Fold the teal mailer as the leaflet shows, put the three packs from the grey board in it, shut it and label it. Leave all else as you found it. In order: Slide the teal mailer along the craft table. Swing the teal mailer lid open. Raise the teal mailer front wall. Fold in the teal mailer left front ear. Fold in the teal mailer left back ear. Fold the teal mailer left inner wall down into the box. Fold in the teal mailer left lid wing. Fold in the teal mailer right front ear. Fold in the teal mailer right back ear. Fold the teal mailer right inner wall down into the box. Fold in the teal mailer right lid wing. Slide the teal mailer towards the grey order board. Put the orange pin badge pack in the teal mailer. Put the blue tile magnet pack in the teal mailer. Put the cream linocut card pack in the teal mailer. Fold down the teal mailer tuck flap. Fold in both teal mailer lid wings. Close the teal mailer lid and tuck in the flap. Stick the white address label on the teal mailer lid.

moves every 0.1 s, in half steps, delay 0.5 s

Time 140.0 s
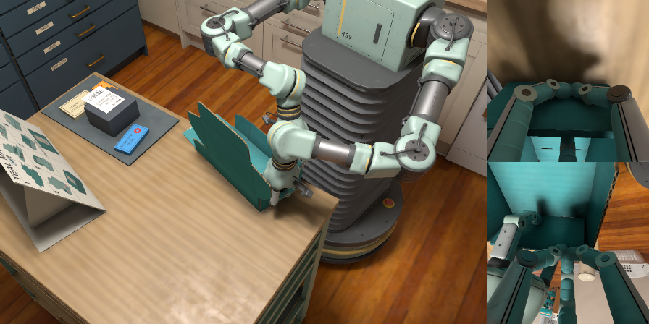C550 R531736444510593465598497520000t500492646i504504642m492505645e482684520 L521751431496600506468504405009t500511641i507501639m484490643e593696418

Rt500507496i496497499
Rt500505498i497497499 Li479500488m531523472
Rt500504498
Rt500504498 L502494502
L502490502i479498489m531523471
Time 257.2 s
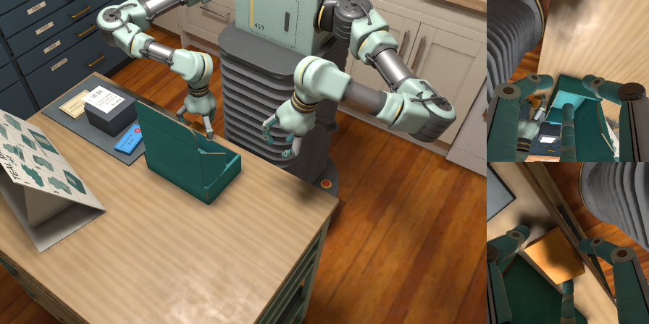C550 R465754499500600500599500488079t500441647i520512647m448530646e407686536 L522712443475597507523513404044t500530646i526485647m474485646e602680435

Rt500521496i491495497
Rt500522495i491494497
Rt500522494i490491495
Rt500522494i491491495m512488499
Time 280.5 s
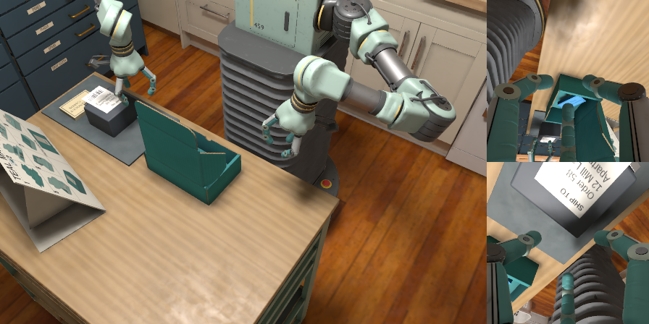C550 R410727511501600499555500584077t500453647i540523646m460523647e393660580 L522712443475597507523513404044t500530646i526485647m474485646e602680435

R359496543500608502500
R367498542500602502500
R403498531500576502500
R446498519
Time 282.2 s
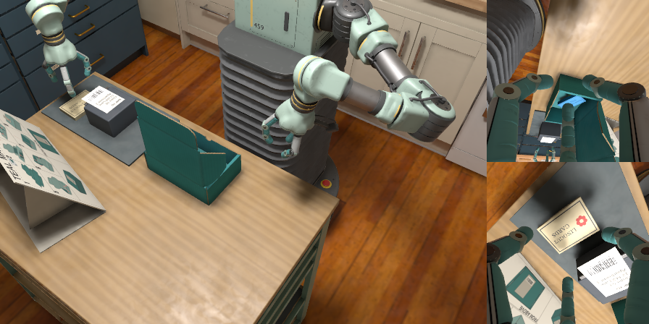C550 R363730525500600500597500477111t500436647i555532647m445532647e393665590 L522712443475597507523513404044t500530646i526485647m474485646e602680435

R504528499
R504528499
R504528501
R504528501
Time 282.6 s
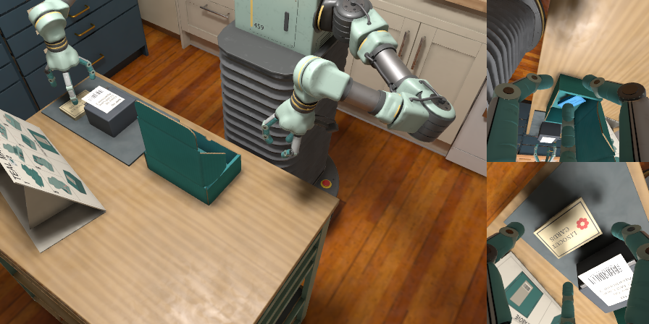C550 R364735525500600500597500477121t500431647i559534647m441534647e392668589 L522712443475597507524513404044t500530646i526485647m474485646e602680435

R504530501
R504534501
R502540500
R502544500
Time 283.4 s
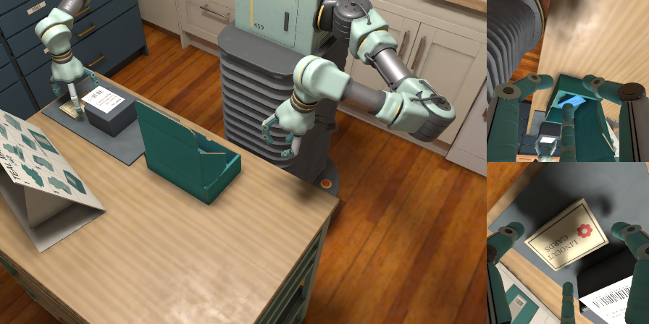C550 R364745524500600500597500477121t500431647i559534647m440534647e392673588 L522712443475597507523513404044t500530646i526485647m474485646e602680435

hold
hold
hold
hold
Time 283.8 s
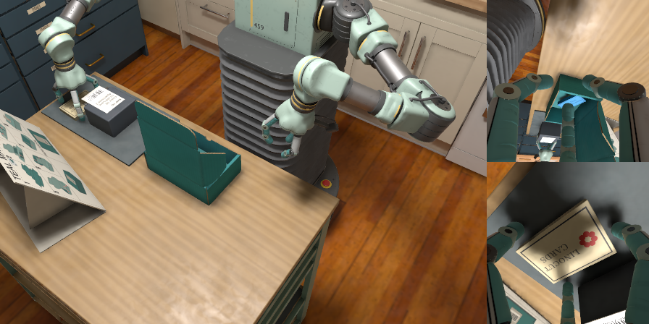C550 R364752524500600500597500477121t500431647i559534647m440534647e392675587 L522712443475597507524513404044t500530646i526485647m474485646e602680435

R502496500
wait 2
Rt500507500i496498500m503498500
R502494500
R502496500i496498500m503498500
Ri496497500m503498500
R502498502i496497500m504498500
R502496502i496497500
R502496502t500501500i500501500m504498500
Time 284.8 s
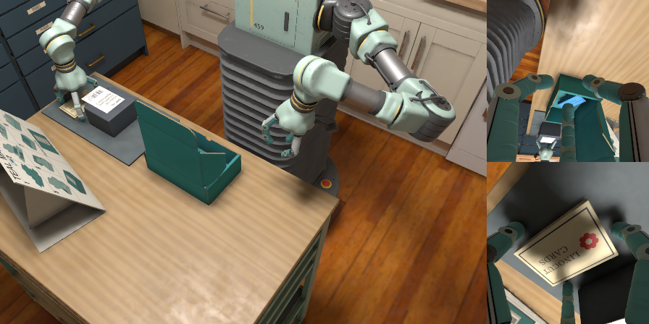C550 R364752524500600500597500477117t500434647i558533647m442534647e392675587 L522712443475597507524513404044t500530646i526485647m474485646e602680435

R502498502t500502500i501501500m504498500
Rt500503500m504498500
Rt500503500m504498500
Rt500503500m504498500
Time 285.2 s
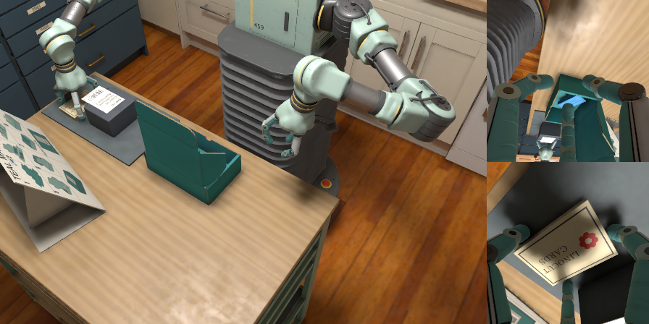C550 R364752524500600500597500477107t500438647i553530646m446531647e392675587 L522712443475597507523513404044t500530646i526485647m474485646e602680435

Rt500503500m504498500
Rm504497500
Rt500503500m504497500
Rt500497500m504497500
Rt500497500m504498500
Rt500499500i499499500m501500500
R502496502t500508500i491494500m508495499
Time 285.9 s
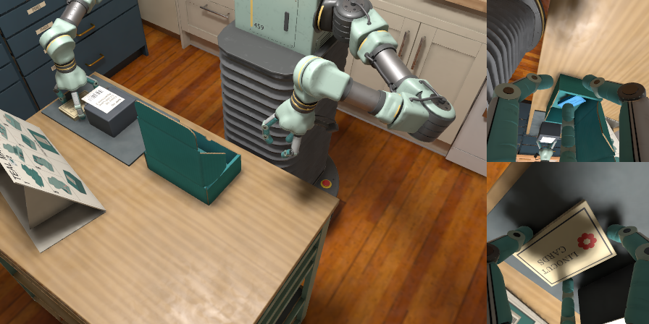C550 R364752524500600500597500477099t500443647i554531647m453527647e392675587 L522712443475597507523513404044t500530646i526485647m474485646e602680435

Rt500515500i482489500m516491498
R502494502t500518499i477487499m521488496
Ri480488499
Rt500520498i484490498m518485496
Ri490493499m515483496
Ri493495499m514482496
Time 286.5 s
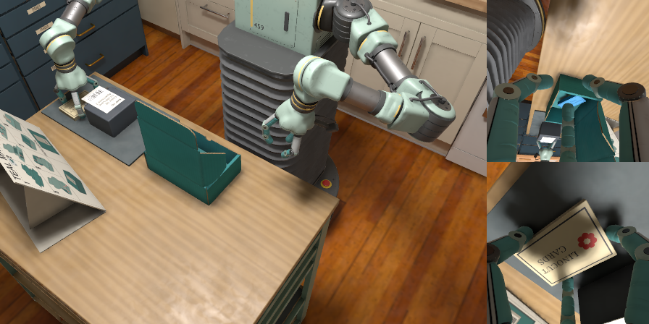C550 R365752524500600500597500477091t500444647i548528647m459525646e392675587 L522712443475597507523513404044t500530646i526485647m474485646e602680435

Rt500518498i493494499m514481496
Rm513480496
Rm513479496
Rm512478496
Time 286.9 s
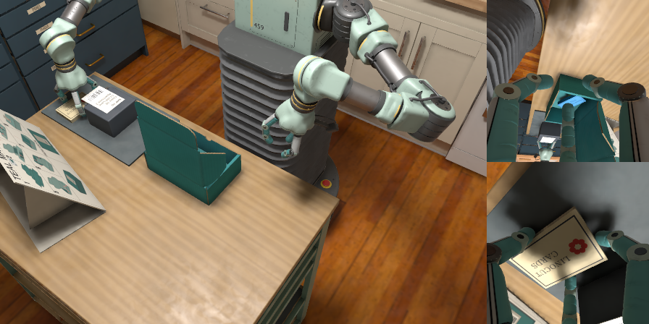C550 R365752524500600500597500477082t500445647i540524647m462526646e392675587 L522712443475597507524513404044t500530646i526485647m474485646e602680435

R500494502
R498478502
R495456505i496495499m513479495
R489426510
R484400514
R486382514e503442508
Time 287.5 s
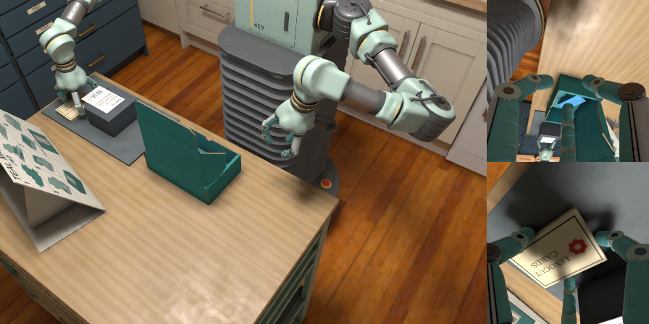C550 R365752524500600500597500477082t500445647i540524647m461525646e392675587 L522712443475597507523513404044t500530646i526485647m474485646e602680435

R489378512i498496499m513479495
R497406506
hold
R502476502
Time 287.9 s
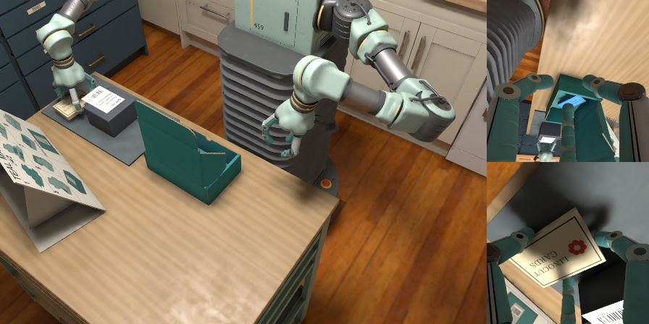C550 R363745525500600500597500477082t500444647i539523647m460524646e392671589 L522712443475597507523513404044t500530646i526485647m474485646e602680435

hold
hold
Rt499519498i499497500m514480495
R524496495500494500500
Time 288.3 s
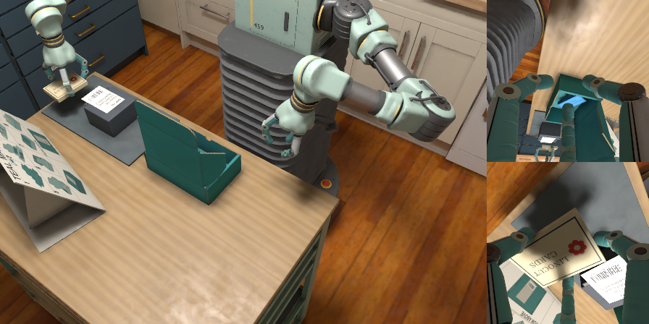C550 R361728526500600499597500477082t500444647i540522646m460524646e393664590 L522712443475597507524513404044t500530646i526485647m474485646e602680435

R564496483500482500500
R605496470500470500500
R632496462500460500500
R644496458500456500500
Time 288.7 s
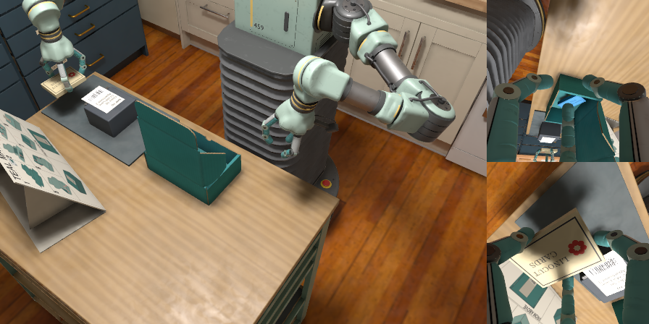C550 R361727526500600500597500477083t500444647i540522646m460524646e393663590 L522712443475597507523513404044t500530646i526485647m474485646e602680435

R648496458500454500500
R648498460500456500500t499519498i498499500
R646496460500456498500
R646496460500456498500
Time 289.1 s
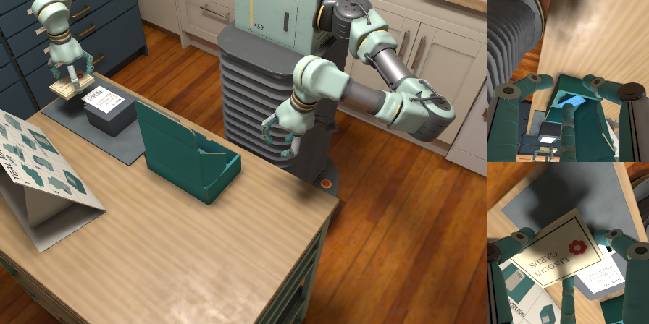C550 R374727523500600500599500490083t500445647i541521646m459524646e393663591 L522712443475597507523513404044t500530646i526485647m474485646e602680435

R646496460500454498500
R648498460500454498500e507486416
R646498460500454500500e511488404
R646498460500456500500e518488393
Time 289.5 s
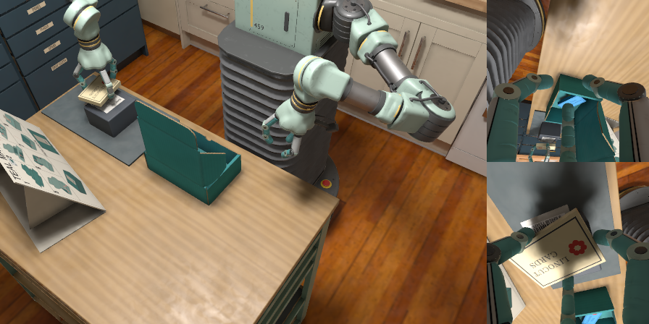C550 R396727516499600500599501514083t500445647i541521646m459524646e393662586 L522712443475597507524513404044t500530646i526485647m474485646e602680435

R646496460500456500500
R643498456500454498500
R640496449500454498500
R626496430500452498500
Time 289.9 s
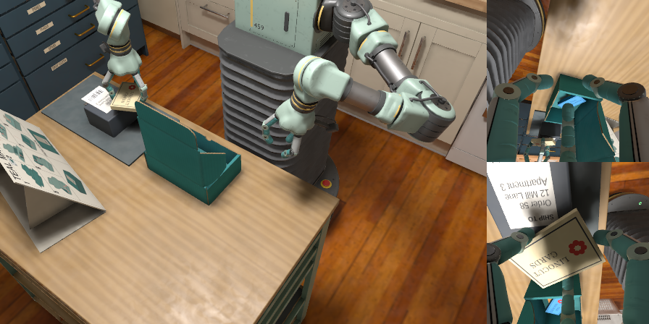C550 R422727508500600500591500541083t500445646i541522647m459524646e393661574 L522712443475597507523513404044t500530646i526485647m474485646e602680435

R602496407500452498500t499518498i497500500
R577498385500452498500
R557498369500454500500
R546498361498454500500
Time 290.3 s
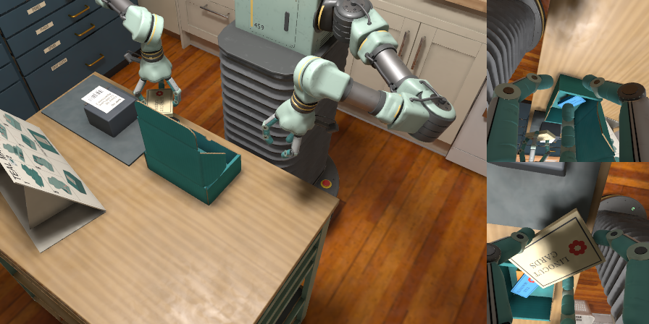C550 R442727501500600500580500560083t500445646i541522647m459524646e398659555 L522712443475597507523513404044t500530646i526485647m474485646e602680435

R539496357498456500500
R532510377498462500500
R521540420498474500500
R511568462
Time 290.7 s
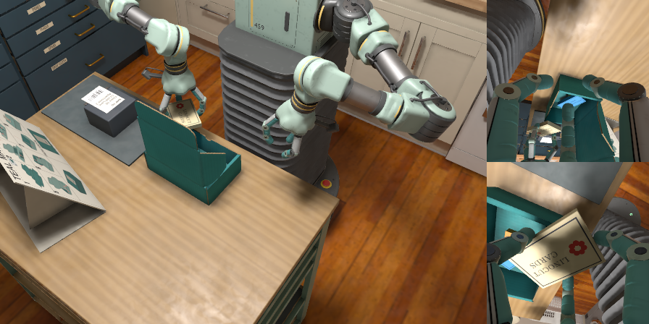C550 R456727485500600501562499578083t500445646i540523647m459524646e408658535 L522712443475597507524513404044t500530646i526485647m474485646e602680435

R501582492
R498576502
R499562504
R500544502
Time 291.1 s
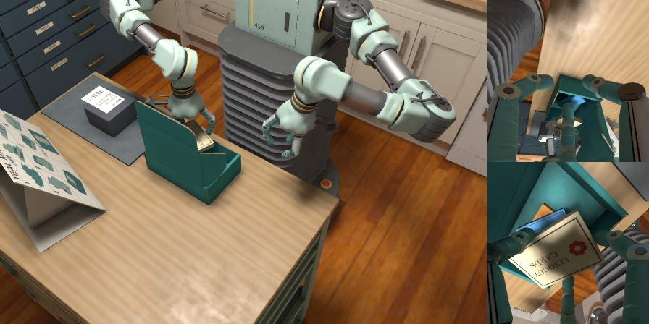C550 R461728464500600501544499590083t500445646i540523647m459524646e420659520 L522712443475597507524513404044t500530646i526485647m474485646e602680435

hold
hold
hold
hold
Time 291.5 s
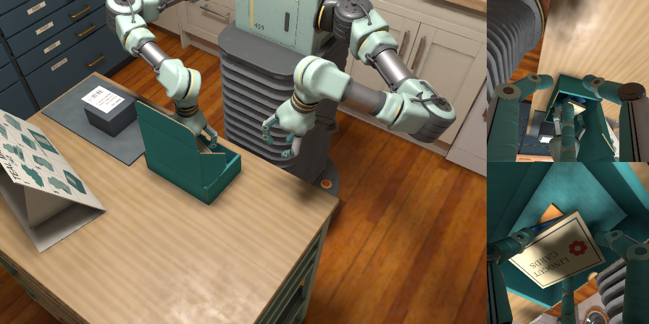C550 R462741463500600500542500591083t500445646i540523647m459524646e420667518 L522712443475597507523513404044t500530646i526485647m474485646e602680435

hold
hold
R499498504
hold
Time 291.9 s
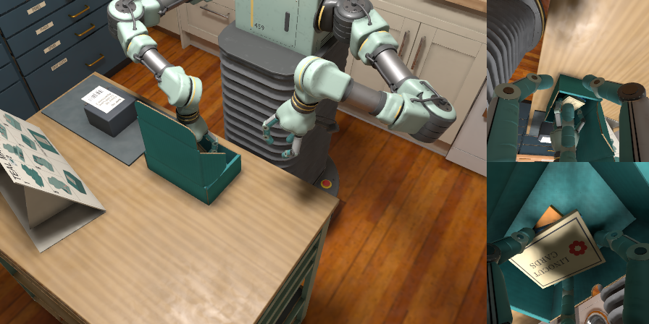C550 R462744463500600500542500591083t500445646i540523647m459524646e421669518 L522712443475597507524513404044t500530646i526485647m474485646e602680435

hold
Rt500489499i509505500m490506500
Rt500486498i510506500
Rt500486498
Rt500491499i504502500m494504500
Rt500498501i499500500m499500500
Rt500501502m502499500
Rt500503502
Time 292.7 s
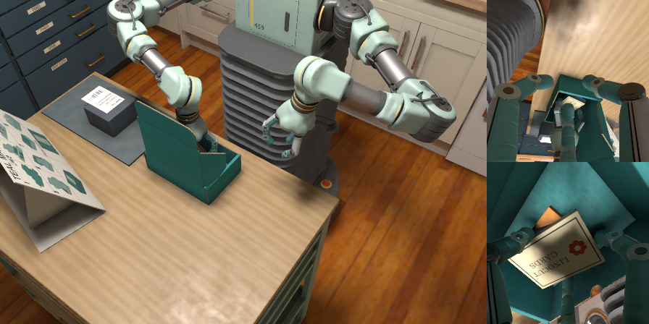C550 R461744463500600500542500591100t500435645i547527647m452528647e420669518 L522712443475597507523513404044t500530646i526485647m474485646e602680435

Rt500503501m502499500
Rt500503500
Rt500502500
hold
hold
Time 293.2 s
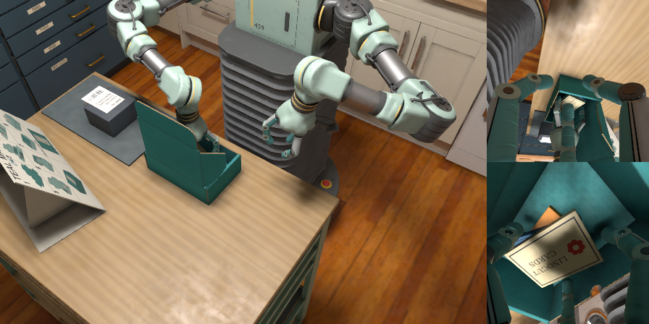C550 R461744463500600500542500591103t500433647i547527647m451529647e420669518 L522712443475597507523513404044t500530646i526485647m474485646e602680435

R499484504
R499468504
R498446502
R500432502
R500416502
R500410512500502498500 L496494503496504501500
R488420546497512496500 L480480505484522502500
R478436588497526494500 L462462505469542506500
